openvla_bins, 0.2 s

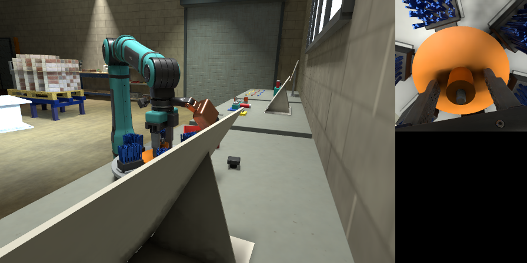R -104 54 730, -3 96 26, 39 -23 89, 64. Camera 331, 2 -96 -26

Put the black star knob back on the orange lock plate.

128 124 127 128 128 128 148
